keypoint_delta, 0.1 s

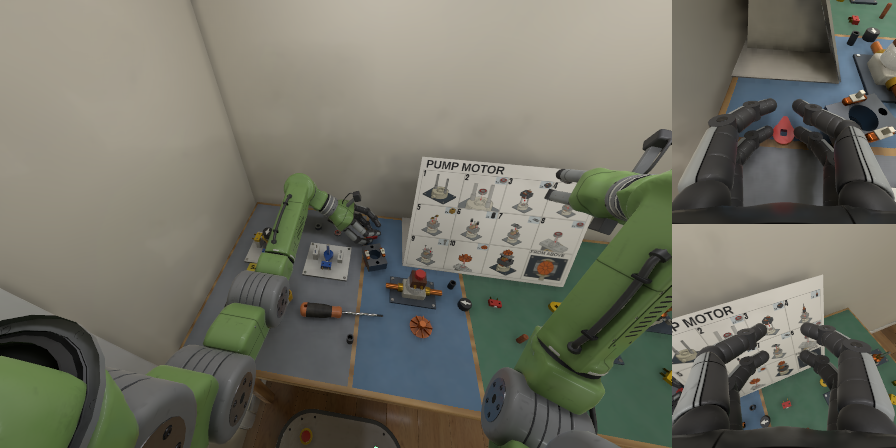R 442 310 350, 41 58 71, 86 1 -50, 37, tips 18 -26 147, 18 26 147, -18 27 147, -18 -27 147. L 111 597 505, 82 57 -9, -11 0 -99, 16, tips 18 16 147, 18 -16 147, -18 -20 147, -18 20 147. Base. Camera 627, 0 74 67, 100 0 0

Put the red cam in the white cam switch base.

R500500500504500498496500503t500500500i500500500m500501500r500500500 L501483500499501496500500505t500500500i500499500m500505500r500493499 B500500500
